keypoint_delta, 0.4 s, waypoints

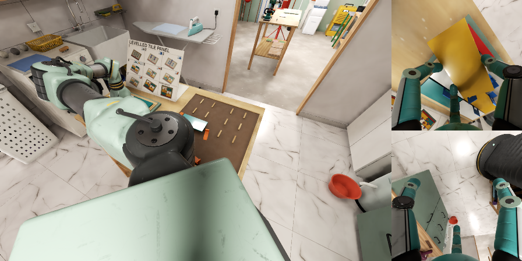R 461 375 -423, 0 100 0, -33 0 95, 142, tips 0 -82 147, 71 41 147, -71 41 147. L -362 557 598, -2 100 -5, -68 -4 -74, 75, tips 0 59 146, 28 -24 145, -32 -27 146. Base. Head 71 50. Camera 643, 0 76 64, 100 0 0

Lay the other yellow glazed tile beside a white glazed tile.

R500500500500500500500500500 L446510496524500498470501500t500476498i495513497m507519497 B500500500 E500500
